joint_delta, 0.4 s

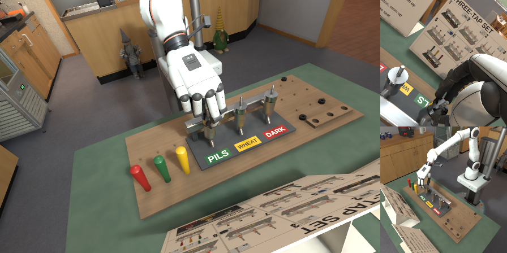R joints 19 10 107 20 37 -55, 647 -115 162, 0 1 -100, 99 11 0, 31, tips 21 40 177, 34 93 178, 9 92 178, -14 61 80, -31 59 73. Torso joints 462. Base. Camera 1019 -261 518, -69 16 -70, 36 92 -14

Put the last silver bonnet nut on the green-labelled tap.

R500500501501499500496t500500500i500501500m500500500r500500500l501500500
